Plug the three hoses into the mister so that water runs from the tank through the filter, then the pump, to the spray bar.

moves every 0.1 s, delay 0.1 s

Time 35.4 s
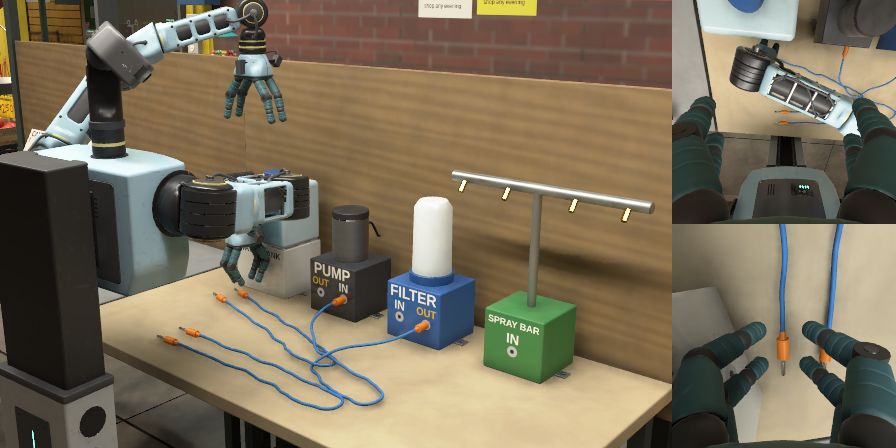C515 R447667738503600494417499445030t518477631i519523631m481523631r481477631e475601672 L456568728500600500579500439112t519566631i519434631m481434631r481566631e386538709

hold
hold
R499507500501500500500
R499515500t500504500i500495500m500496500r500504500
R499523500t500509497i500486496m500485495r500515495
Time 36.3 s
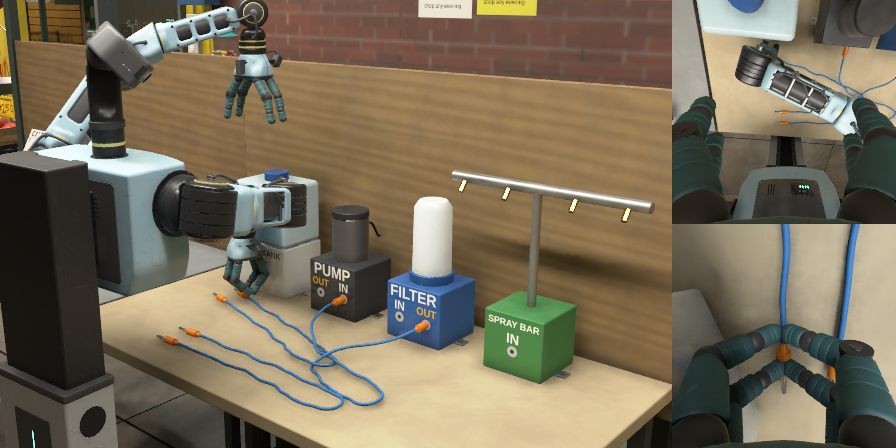C515 R447675738503600495417500445000t518491626i519505625m481506626r481494626e473606672 L456568728500600500579500439112t519566631i519434631m481434631r481566631e386538709

Rm500511504r500489504
Rt500503501i500498501m500503501r500496502
R499501499i500497501
Rt500505500r500498501
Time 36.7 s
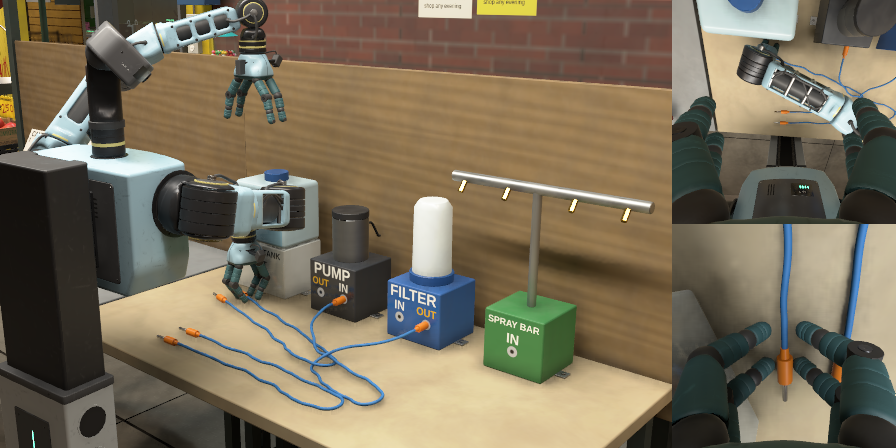C515 R447678739503600495417500444020t518482631i519518630m481516630r481483630e473607672 L456568728500600500579500439112t519566631i519434631m481434631r481566631e386539709

Rt500505500i500496500
Rt500505500i500495500
Rt500505500i500495500
Rt500505500i500495500
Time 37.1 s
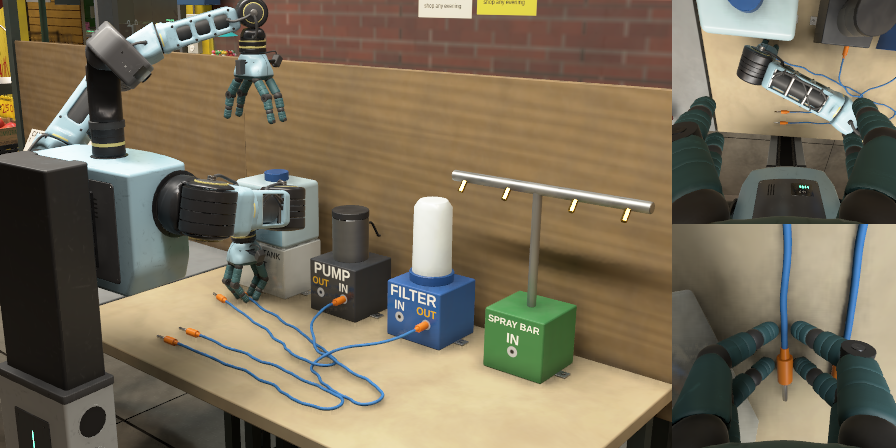C515 R447678739503600496417500445008t518489631i519513631m481516630r481483630e473607672 L456568728500600500579500439112t519566631i519434631m481434631r481566631e386539709

Rt500505500i500495500
Rt500506500i500494500
Rt500507499
Rt500504498i500496498m500501500r500499500
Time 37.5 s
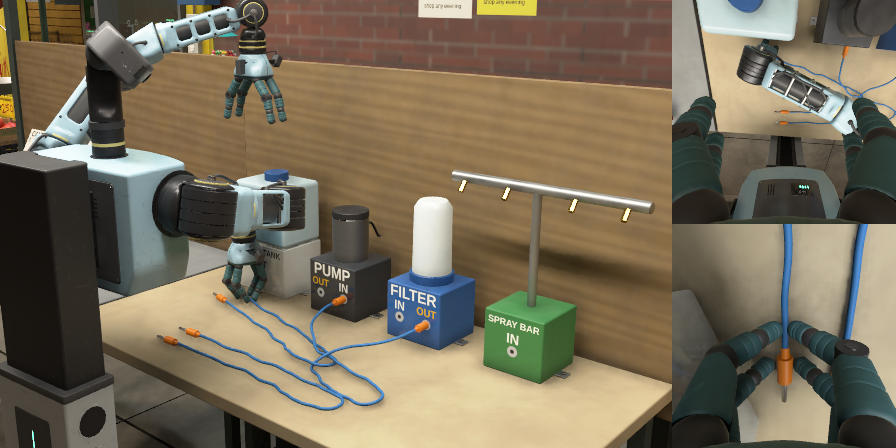C515 R447678739503600496417500445003t518492632i519511632m481516630r481483630e473607672 L456568728500600500579500439112t519566631i519434631m481434631r481566631e386539709

Rt500518490i500474486m500478491r500522491
Rt500531479i500457467m500460474r500540474
Rt500539469i500450449m500453459r500547459
Rr500545460
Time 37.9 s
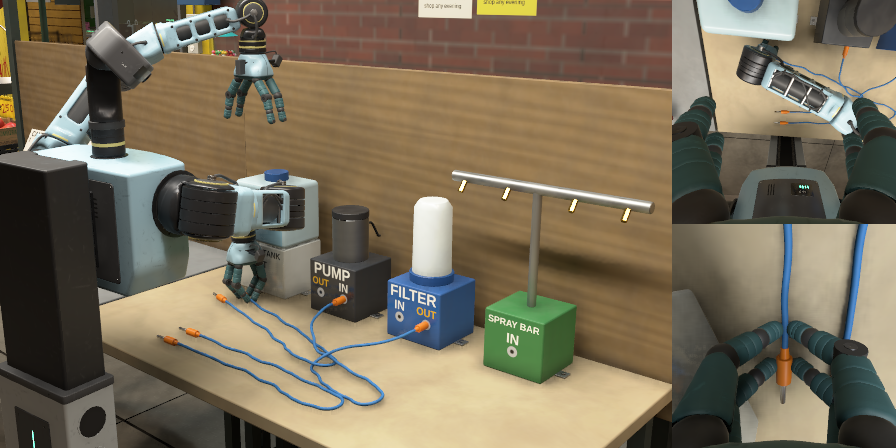C515 R447678739503600495417500445002t518492632i519510632m481513629r481487629e473607672 L456568728500600500579500439112t519566631i519434631m481434631r481566631e386539709

hold
hold
R497494496
R494486492
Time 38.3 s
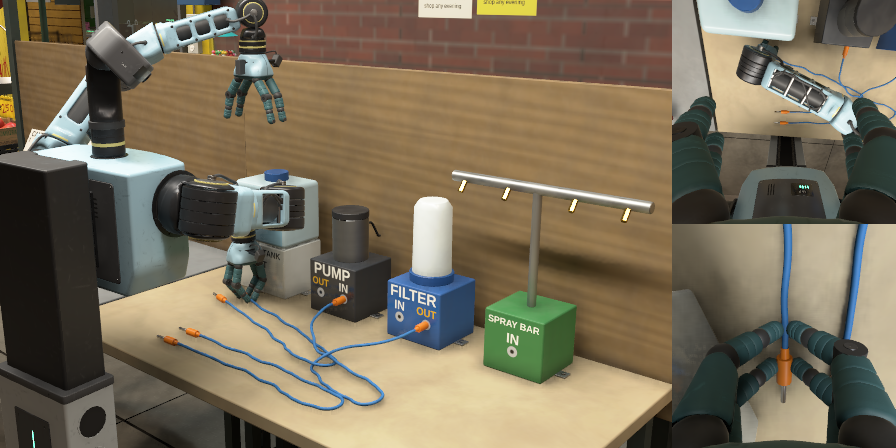C515 R447678739503600495417500445001t518492632i519510632m481512629r481488629e473607672 L456568728500600500579500439112t519566631i519434631m481434631r481566631e386539709

R491471489
R492460485500501500500e517479494
R500457480500505500500e523477490
R513461473500510500500e531479483
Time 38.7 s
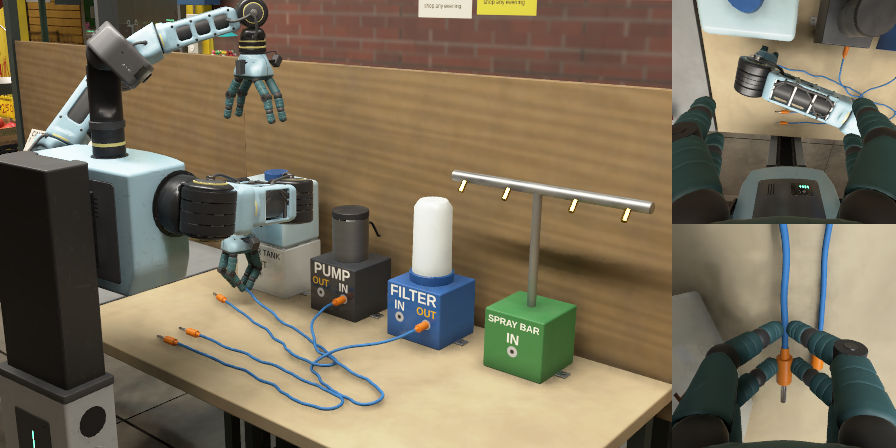C515 R444668735503600496416500445001t518492632i519510632m481512629r481488629e477603670 L456568728500600500579500439112t519566631i519434631m481434631r481566631e386539709

R529474463499517500500
R543487453499523500500
R552496446499527501500
R555499442499528501500e547499441
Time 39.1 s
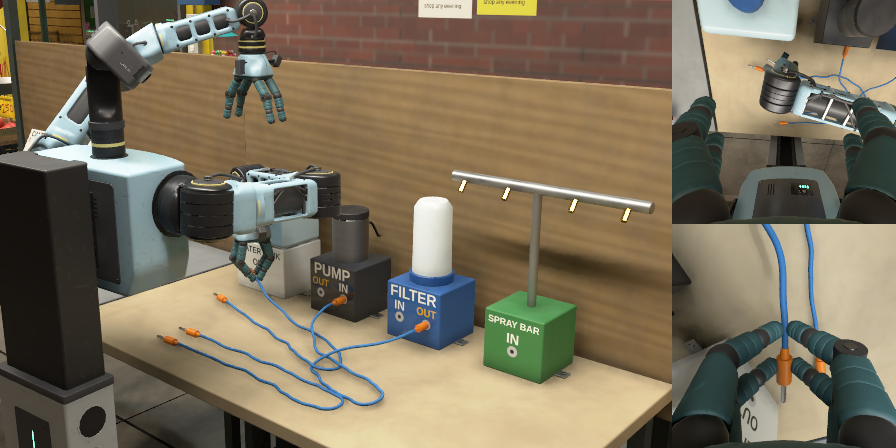C515 R455659721503600496406501465001t518492632i519510632m481512629r481488629e491597661 L455568728500600500579500439112t519566631i519434631m481434631r481566631e386539709

R556500442499529500500e541498436
R557500442499529500500e534497433
R557500443499530500500e526497433
R557500443498530500500e519497432
